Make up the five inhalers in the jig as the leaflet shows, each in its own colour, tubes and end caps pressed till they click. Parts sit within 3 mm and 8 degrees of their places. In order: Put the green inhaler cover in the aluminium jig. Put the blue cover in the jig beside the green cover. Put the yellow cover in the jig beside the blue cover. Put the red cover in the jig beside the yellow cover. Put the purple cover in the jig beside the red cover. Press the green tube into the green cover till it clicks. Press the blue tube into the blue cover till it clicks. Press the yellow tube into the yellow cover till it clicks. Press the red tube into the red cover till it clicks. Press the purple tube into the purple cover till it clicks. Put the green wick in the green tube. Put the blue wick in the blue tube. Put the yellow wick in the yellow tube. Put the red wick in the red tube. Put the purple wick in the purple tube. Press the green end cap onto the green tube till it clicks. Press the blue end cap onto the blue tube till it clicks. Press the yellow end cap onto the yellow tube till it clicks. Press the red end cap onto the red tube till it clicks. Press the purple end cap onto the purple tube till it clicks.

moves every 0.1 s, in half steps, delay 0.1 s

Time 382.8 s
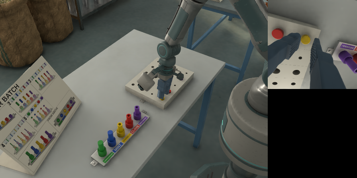C543 R525717464491599487441484421026e569567455

hold
R503508500
R503518500
R501522501
R501516501
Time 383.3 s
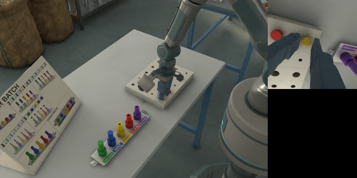C543 R525720464491599487441484421026e567569456

R504510501
R503506500
hold
hold
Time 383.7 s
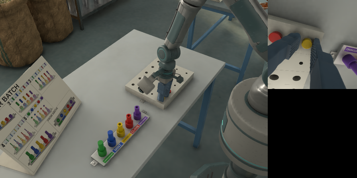C543 R525722464491599487441484421026e565570457

R503498500500500500484
hold
hold
hold
hold
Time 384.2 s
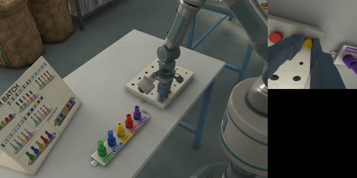C543 R526722464491599487441484421019e565570457

hold
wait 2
R501488499
R501476499
R498454496
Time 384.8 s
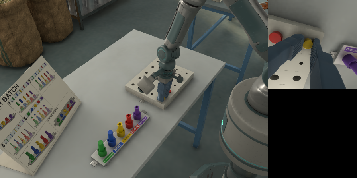C543 R525721464491599487441484421019e567569456

R494438489
R475430471499500501500
R455434452
R434454435499500501500
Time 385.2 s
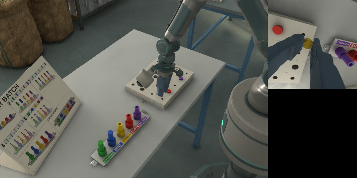C543 R522708460490599487441484421019e573562449

R427476426
R423492422496500502500
R424496420
R423498422496500504500
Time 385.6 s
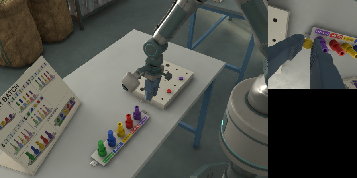C543 R508704447490599487441484421019e569563442

R424498423
R424498423
R424498423497498503500
R431500430496498504500
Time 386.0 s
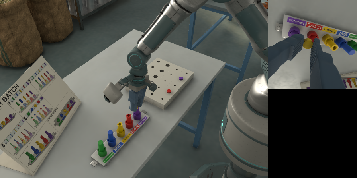C543 R490704428489598486441482421019e559570432

R442504439
R459508456
R475510474
R488506489
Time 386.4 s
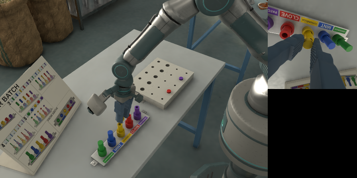C543 R478705416488598484442480421019e554575427

hold
hold
hold
hold
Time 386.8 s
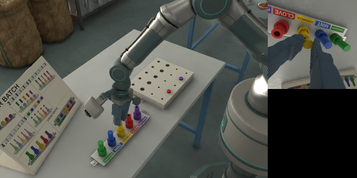C543 R477706416488598484442480421019e553576427

hold
R504496504
hold
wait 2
R503506503
